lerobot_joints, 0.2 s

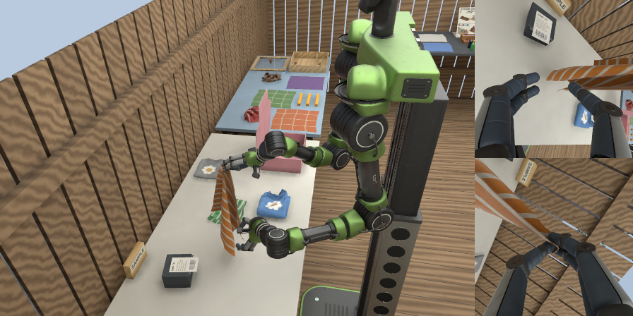R joints -45 5 121 -37 -102 -2, 540 41 450, 93 19 -31, 15 57 81, 0, tips 0 -4 145, 12 0 147, -12 4 147. L joints 30 -22 114 77 -80 67, 448 223 266, 63 -27 -72, 24 -82 52, 44, tips 0 31 146, 12 -30 146, -12 -30 146. Torso joints 835. Base. Camera 152 1161 1299, 24 -79 -56, -97 -24 -7
{"right_j1.pos": -44.8, "right_j2.pos": 4.6, "right_j3.pos": 121.2, "right_j4.pos": -37.5, "right_j5.pos": -102.3, "right_j6.pos": -1.8, "right_grip.pos": 0, "right_thumb_x.pos": 0.0, "right_thumb_y.pos": -4.1, "right_thumb_z.pos": 145.0, "right_index_x.pos": 11.5, "right_index_y.pos": -0.2, "right_index_z.pos": 146.7, "right_middle_x.pos": -11.5, "right_middle_y.pos": 3.7, "right_middle_z.pos": 146.7, "left_j1.pos": 30.0, "left_j2.pos": -21.6, "left_j3.pos": 113.9, "left_j4.pos": 76.6, "left_j5.pos": -79.9, "left_j6.pos": 66.9, "left_grip.pos": 35, "left_thumb_x.pos": 0.0, "left_thumb_y.pos": 31.3, "left_thumb_z.pos": 145.9, "left_index_x.pos": 11.5, "left_index_y.pos": -30.1, "left_index_z.pos": 146.4, "left_middle_x.pos": -11.5, "left_middle_y.pos": -30.1, "left_middle_z.pos": 146.4, "t1.pos": 835.2, "forward.pos": 0.0, "left.pos": 0.0, "turn_left.pos": 0.0}

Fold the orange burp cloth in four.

{"right_j1.pos": -44.9, "right_j2.pos": 4.6, "right_j3.pos": 121.3, "right_j4.pos": -37.5, "right_j5.pos": -102.4, "right_j6.pos": -1.9, "right_grip.pos": 0, "right_thumb_x.pos": 0.0, "right_thumb_y.pos": 21.0, "right_thumb_z.pos": 129.2, "right_index_x.pos": 11.5, "right_index_y.pos": -20.1, "right_index_z.pos": 134.6, "right_middle_x.pos": -11.5, "right_middle_y.pos": -16.7, "right_middle_z.pos": 135.7, "left_j1.pos": 33.3, "left_j2.pos": -21.2, "left_j3.pos": 111.8, "left_j4.pos": 78.1, "left_j5.pos": -88.6, "left_j6.pos": 54.2, "left_grip.pos": 35, "left_thumb_x.pos": 0.0, "left_thumb_y.pos": 32.1, "left_thumb_z.pos": 145.4, "left_index_x.pos": 11.5, "left_index_y.pos": -30.6, "left_index_z.pos": 146.2, "left_middle_x.pos": -11.5, "left_middle_y.pos": -30.8, "left_middle_z.pos": 146.3, "t1.pos": 835.3, "forward.pos": 0.0, "left.pos": -0.1, "turn_left.pos": 0.0}
